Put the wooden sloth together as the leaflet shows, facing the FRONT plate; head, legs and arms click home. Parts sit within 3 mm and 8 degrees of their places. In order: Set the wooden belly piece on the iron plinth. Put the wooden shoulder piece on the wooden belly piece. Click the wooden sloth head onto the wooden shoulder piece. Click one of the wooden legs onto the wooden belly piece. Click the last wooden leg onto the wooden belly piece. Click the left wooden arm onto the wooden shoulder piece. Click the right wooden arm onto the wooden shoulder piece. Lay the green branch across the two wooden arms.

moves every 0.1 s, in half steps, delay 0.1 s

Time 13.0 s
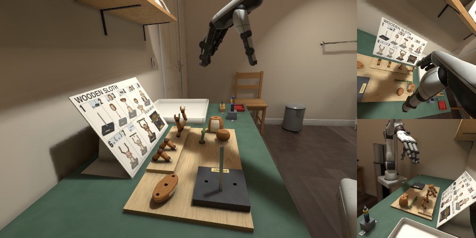C521 R537509397501600499418501557136t521485675i530648677m506649678r482650673l460647646e624454297

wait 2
Ri501500500m501500500r500485502l500497502
Ri503500500m502500500r501441491l502469509
Rm503500500r502417458l509424494
Ri502501500r503432425l510415454
Rr502471436l506449436
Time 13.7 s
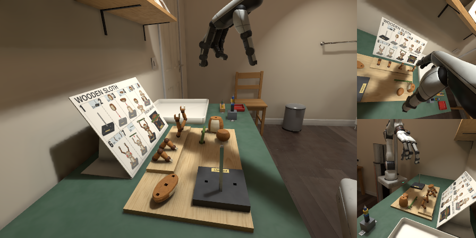C521 R537509397501600499418501557136t521485675i533649677m509649678r484561627l468567636e624454297

Ri501500500r501495468l501487453
R500500500r501500493l500502483
Ri500499500r501501498l501502492
R501510508500508500500t500506502i500494501m500494500r500501498
R501530521500522500500t500511501i500490500m500488500
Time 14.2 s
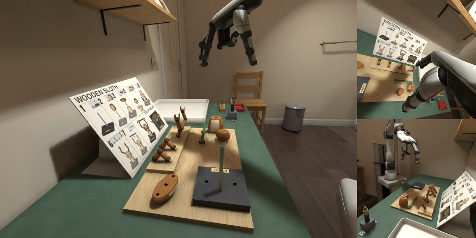C521 R537510398501600499419501559136t521485676i533641679m509648678r486557594l470556586e624454297

R500550534500534500500t500511501i501494499m500488500
R498562543500544500500t500511500m500488500
R499570548502550501500t500511500i500494499m500488500
R498574550503552500500t500512500i500490500m500488500
R498574550503552500500t500511500i500489500m500489500
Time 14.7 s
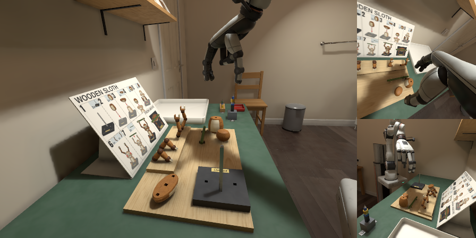C521 R537527409500600498450502587101t522505677i534629678m509626678r486557594l470556585e621454303

R498578550503554500500t500504500i500491500m500495500
R499578551503556500500t500503500i500497500m500496500
R498582553503558500500t500498500i500501500m500499500
R498584553503558500500t500511500i500496500m500494499r500500498l500500498
R498590553503560497500t500503500i500497500m500499500r500500501l500499500
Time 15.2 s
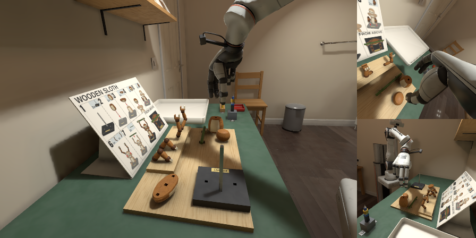C521 R536549423499600498501502600086t522512677i534621678m509619678r486557593l470556584e608454318

R498584543503556497500t500511500i499495500m500495500r500500499l500500499
R500564526503540500500t500497500i500501500m500502501r500500501l501500501
R501538511503524500500
R502520504501514498500
R500510500501506498500
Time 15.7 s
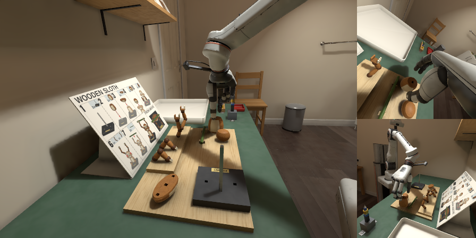C521 R536564430500600499534501594083t522514677i534619678m509619678r486557594l470556585e596459330

hold
hold
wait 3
R504498498
hold
hold
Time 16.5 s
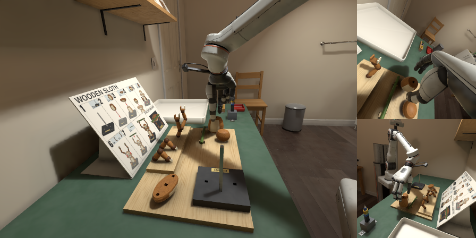C521 R536565430500600499535501594084t522514677i534619678m509619678r486557594l470556585e596459330

hold
R504512498t500504500i500496500m500495500
R506528499t500509500i500491500m500489500
R506538499500502500500t500512500i500489500m500487500
R504538498t500511500i500488500m500487500
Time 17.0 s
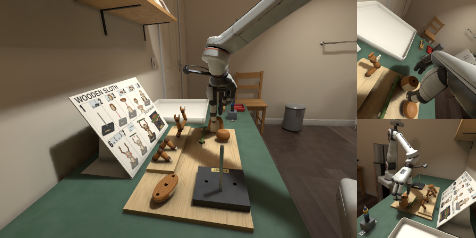C521 R537569430500600499535501594070t522520677i534613678m509611678r486557594l470556585e595460331

R504536498t500510500i500487500m500488500
R503532500t500509500i500489500m500494500
R501522498t500508500m500496500
R500516497t500506498i499496499m500495498l500500499
R501510498t502522494i498487496m500487495r500501497l500500497
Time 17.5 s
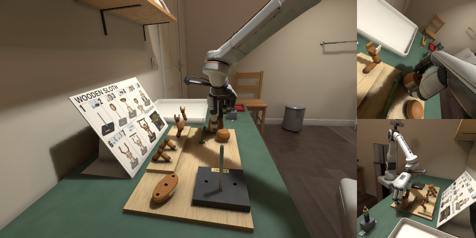C521 R537577430500600499536500593048t521530677i534600679m509600679r486557594l470556585e592461334

Rt503537488i497480494m500480492r500500496l501500496
Rt504542487i498479494m499479492r500500496l501501496
Rt504542487r500500496l501501496
Rt504542487r500500496l501501496
Ri497479494r500501496
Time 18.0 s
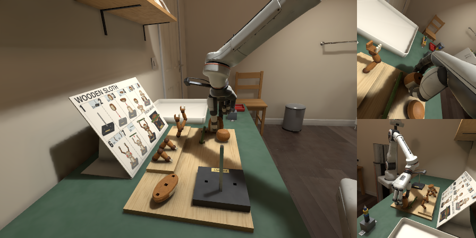C521 R537577430500600500536500593046t521531676i535599678m508598677r486557588l470557579e592461334

Rr500501496l500501497
Rt504540488i497480495m500480493r500501496l500501497
R501502496500498500500t504538489i497481495r499501496l500501497
R501484493501490498500t504537489m500481494l500501497
R499462489501480498500t504536490i497481495r499502498
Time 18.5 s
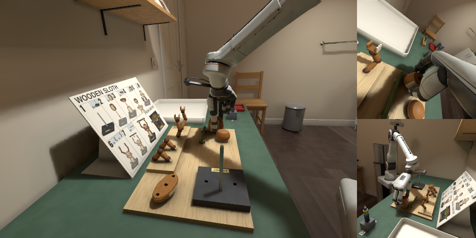C521 R537577430500600500534500594046t521531676i534599678m508598678r486558582l470558574e593460333

R495440475500460500500t504535490i497482495m500482494r500502498l500501499
R493436461499444502500m500483494
R492438450499436502500t503534491i497483496r500502499
R490442446500436500500t503533491
R490450446500440500500
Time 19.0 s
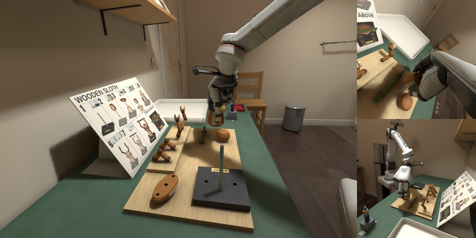C521 R535563421501600500490500599046t522531676i534599678m508598678r486561580l469559572e608454318

R491458448499446502500
R493464452497452503500t502532491m500484494
R493470458497458503500
R493472458497458500500
R494474454497456500500t502533491
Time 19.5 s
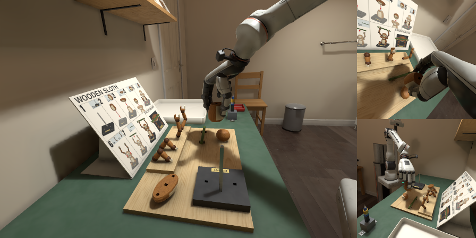C521 R533554408502600501445500584046t522531676i534599678m508598678r486561580l469559572e618453308

R494474451496454502500
R492474450496452502500
R490472446496450502500
R490472440497446503500
R488470436496442502500
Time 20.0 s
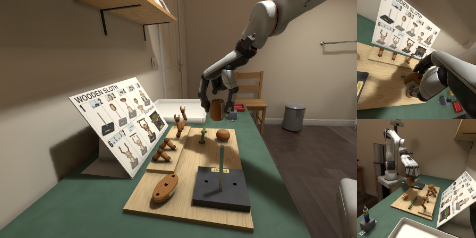C521 R530547393502600500414501551046t522531676i534599678m508598678r486561580l469559572e622454302

R488470430497438500500
R487468425497432500500
R488468420494428501500
R487466419493426499500
R487468419493426499500
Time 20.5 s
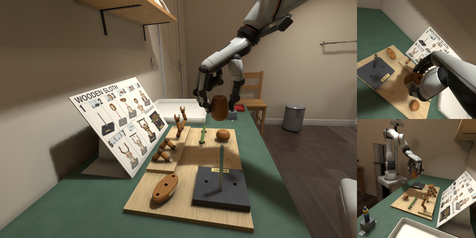C521 R527539373501600502401502490046t522531676i534599678m508598678r486561580l469559572e622454302

R485470418493426499500
R485472415496426499500
R485478415496426499500
R484486412494426498500
R486496416494430498500t501533491
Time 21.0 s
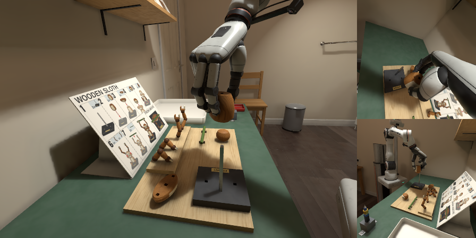C521 R523532351500600502431502428046t522531676i534599678m508598678r486561580l469559572e617453308

R487510422494432498500
R490520437494444498500
R493524461494460498500
R498522480496476499500
R501514493497486497500
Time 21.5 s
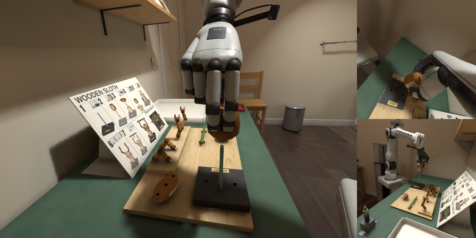C521 R521536335501600501475501403046t522531676i534599678m508598678r486561580l469559572e609454313

R501506498
R501500498
hold
R503498500499500502500
hold
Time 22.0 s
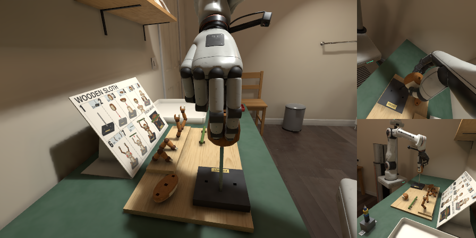C521 R521538334502600500479501402046t522531676i534599678m508598678r486561580l469559572e608454314

hold
R500504500499498502500
R499510502499496502500
R500510503
R502508501
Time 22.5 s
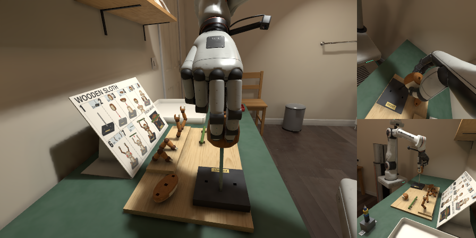C521 R520540334501600499480499402046t522531676i534599678m508598678r486561580l469559572e607454315

R503508500
R503508500
hold
hold
hold
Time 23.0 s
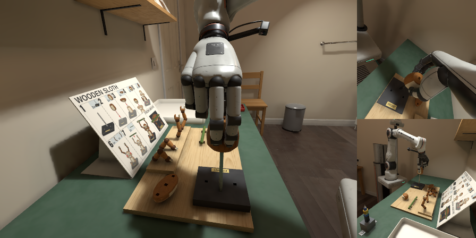C521 R520542334501600499480499402046t522531676i534599678m508598678r486561580l469559572e607454315

R500518500
R500538500
R502556501
R503562500
R503566500
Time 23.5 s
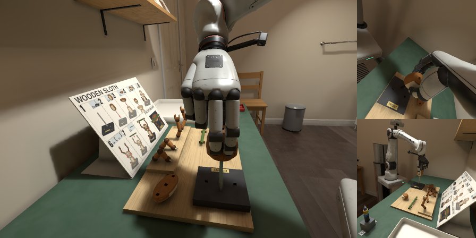C521 R520551334501600499480500402046t522531676i534599678m508598678r486561580l469559572e604455317

R502564501
R502562501t501532491i498482495
R503560500
R501548498
R500534500
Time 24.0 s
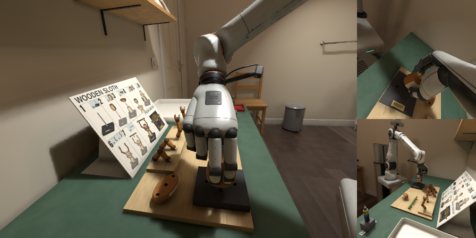C521 R520569334501600499480499402046t521531676i534599678m508598678r486561580l469559572e598456320

R502518501t502533491
R503504500500498503500
Rt502534490i497482495m500483494
hold
Rt501526494i498486497m500487496
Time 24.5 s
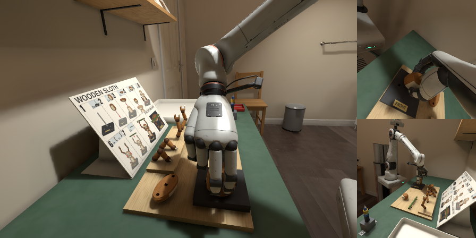C521 R520572334500600499481499402047t521530676i534599678m508598678r486561580l469559572e597457321

Rt500509499i499495499m500496499
Rt500499500i500501500m500501500
R502498501t500499500i500501500m500501500
Rt500499500i500502500m500502500
Rt500498500i500502500m500502500
Rt500495500i500505500m500507500r500499502l500499502
Rt500491500i500510500m500511500r500500505l500500504
Rt500494500m501509500r500499506l500499505
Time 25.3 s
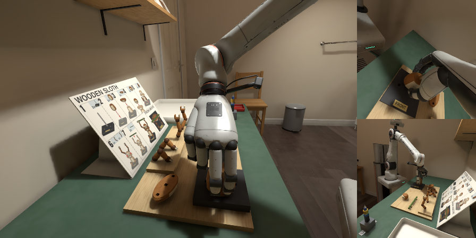C521 R520572334500600499481499402058t521525677i534604678m508605678r486561581l469559574e597457321

Rt500498500r500499504l501497507
R500494500r500496506l501497506
R500472500t501499500i499501500m500501500r500497505l501498504
R501448498500504500500r500498505l501500502
R499436502501520498500t500499500r500500503l501500502
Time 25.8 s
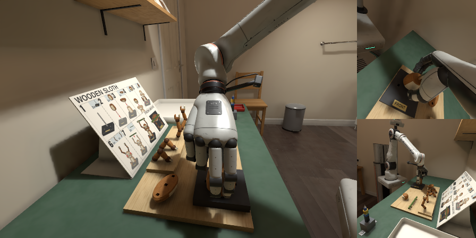C521 R520568334500600499481499402070t521521677i534612678m509612678r486557590l469556582e600456319

R490436502501538496500r500500503l501500502
R471450504501554496500
R455470507501566496500
R446488510502570494500
R443498510504570495500
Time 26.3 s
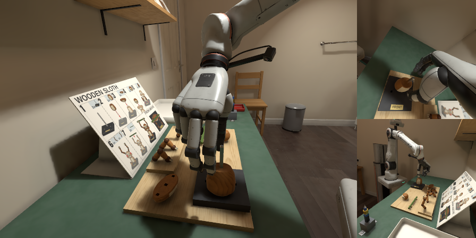C521 R513556335505600500439503421071t521520677i533612678m509612678r486557594l470556584e607454314

R444506508504566498500
R447510505504566498500
R451514503504564498500
R455518504504560501500
R459520505506554499500
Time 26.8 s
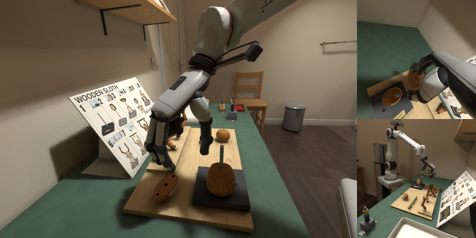C521 R498559337512599497405510472071t521520677i533612678m509612678r486557594l470556584e608454312

R465520505506550499500
R468522505506548499500
R471524504504546501500
R475526502504542501500
R483526502504538498500
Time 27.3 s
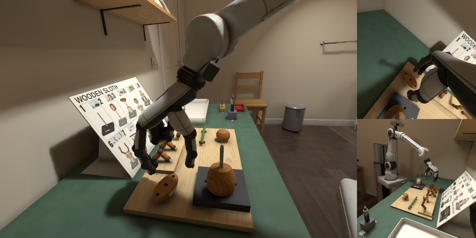C521 R489565339512599494403513518071t521520677i533612678m509612678r486557594l470556584e603455312

R489528501504534498500
R492524501504530498500
R497520500504522498500
R499512502503514500500
R502506501503508500500
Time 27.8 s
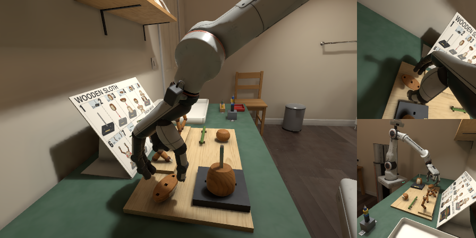C521 R486571339513599492412515545071t521520677i533612678m509612678r486557594l470556584e599455312

R503504500
R503502500500500500500
hold
hold
hold
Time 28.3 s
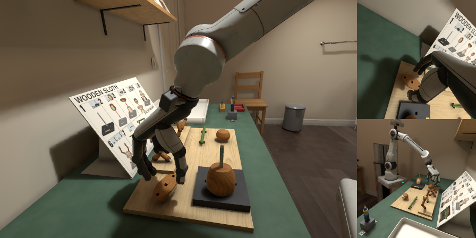C521 R486572339513599492413515547071t521520677i533612678m509612678r486557594l470556584e599456312

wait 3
R503498503
hold
hold
R503502500t500501500i500499500m500499500
R502514501t500506500i500494500m500493500
R503528503t500512500i500488500m500488500
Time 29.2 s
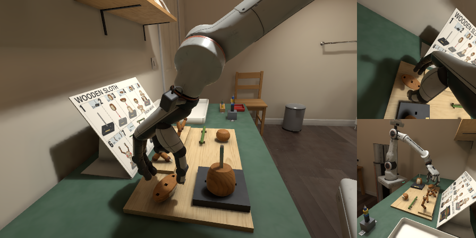C521 R486572339512599492413515547070t521521677i533611678m509612678r486557594l470556584e598456313

R503532503t500512500i500488500m500487500
R503528503t500510500i500488500m500487500
R502520501t500509500i500494500m500494500
R502516501t500501500i500499500m500499499
Rt502517495i499493497m500493496r500501497l500500498
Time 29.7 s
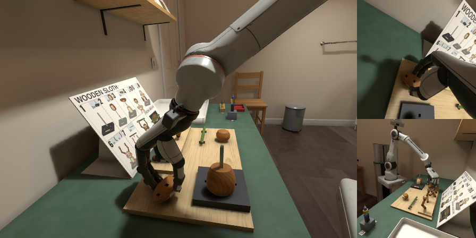C521 R486580340513599492413515547042t521533677i533596678m509596679r486557594l470556584e594457313

R502502501t503533489i498485495m499486493r500500496l501500496
Rt504541486i498481494m499482493r500500496
Rr500500496l501501496
Rt503540486i498479494m499480493r500500496l501501496
Rr500501496
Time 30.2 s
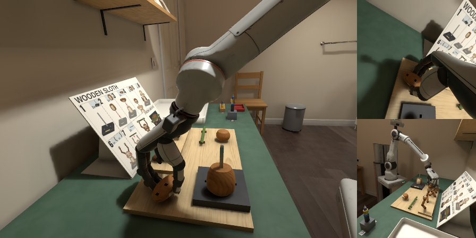C521 R486581340513599492413515547039t522535676i533596677m509595677r486557588l470556579e594457313

Rr500501496l500501497
Rr499501496l500501497
R503496500
R503482500500494500500r499501497l500501497
R504466501500488500500
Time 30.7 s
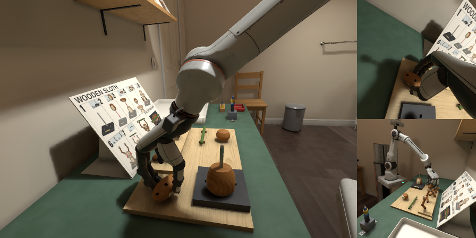C521 R486580340513599492413515547039t521535676i533596677m508595677r486558582l470558575e595456313

R507458501500478500500
R511460499500468500500r500502499l500501499
R516456500500460500500
R518454500500456500500
R524452499498454499500r500502499
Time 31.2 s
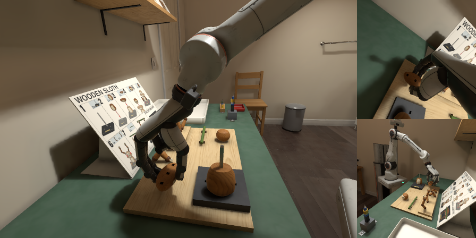C521 R489569339514599497403515521039t521535676i534596677m508595677r486560580l469559572e602455313

R528450497498452499500
R531446497497448500500
R535444495498442499500
R542442493498436499500
R548438493497432497500
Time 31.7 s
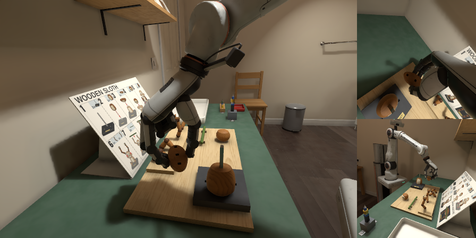C521 R497555339514599505405515471039t521535676i534596677m508595677r486561579l469559572e609454312

R552438491498430496500
R554440490498430496500
R556444489497430495500
R559450489498430493500
R560474490498436493500
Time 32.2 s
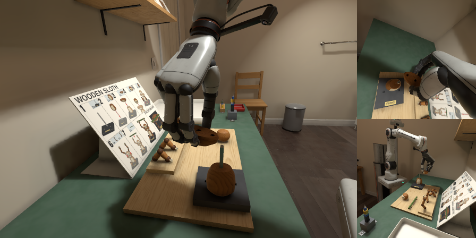C521 R511539336507599513444514418039t521535676i534596677m508595677r486561579l469559572e611454311

R557500490498444493500
R539518496498458493500
R518522500499472494500
R507518501499484494500
R504510498
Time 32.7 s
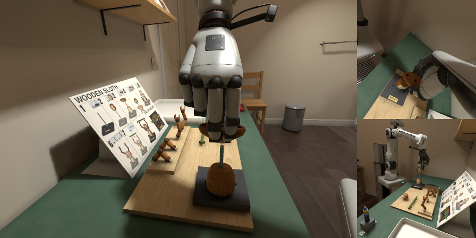C521 R520541335502599515482515403039t521535676i534596677m508595677r486561579l469559572e609454312

R503502500500498497500
hold
hold
R502500501
hold
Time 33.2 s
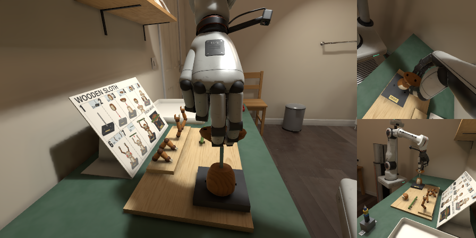C521 R521541334504599514484515402039t521535676i534596677m508595677r486561579l469559572e609454313

hold
R503504500
R503508497499502502500
R503510497
R503508500
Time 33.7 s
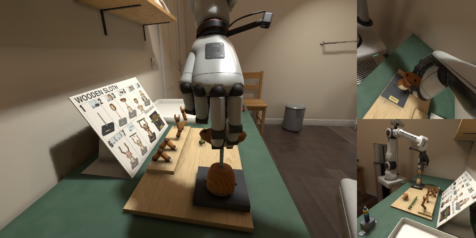C521 R521543334504599514483514402039t521535676i534596677m508595677r486561579l469559572e609454312

R502508501
R500508500502500501500
hold
R503500500
hold
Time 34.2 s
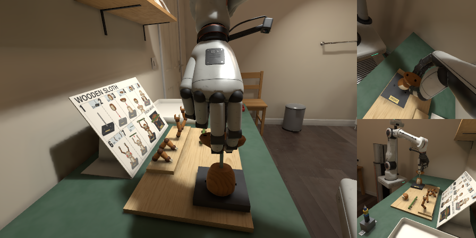C521 R520545334503599515483515403039t521535676i534596677m508595677r486561579l469559572e609454312

hold
R502514501
R502532501
R502546501
R501548498
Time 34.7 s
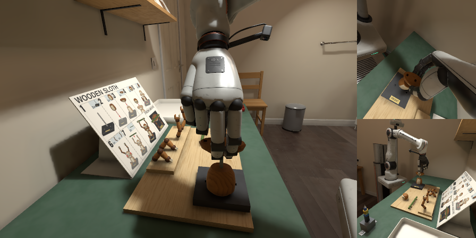C521 R520551334503599515483515403039t521535676i534596677m508595677r486561579l469559572e607454313

R503542500
R502528501
R502514501
hold
hold
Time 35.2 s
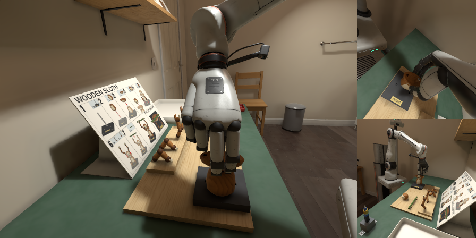C521 R521558334503599515483515403039t521535676i534596677m508595677r486561579l469559572e605454314

Rt502531491i498484496m500485495
Rt500511498i499494499m500495499
Rt500499500i500501500m500501500
R502500501t500499500i500501500
Rt500499500i500502500m500502500
Rt500499500i500502500m500502500
Rt500495500i500506500m500506500r500499502l500499502
Rt500491500i500509500m500509500
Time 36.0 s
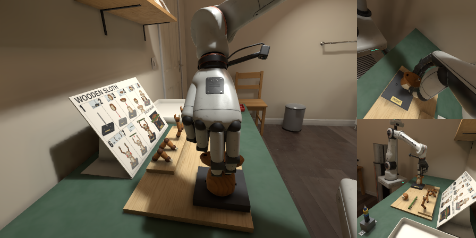C521 R521558334503599515483515403046t521532676i533599678m508598678r486561579l469559572e605454314

Rt500494500i500506500r500497508l501497507
Rr500498505l501499504
R503484500500502500500t500498500i500503500m500504500r500496506l501498507
R502460501500506500500t500492500i500509500m501509500r500497505l501499506
R502440517496520502500t500491500i500510500m501510500
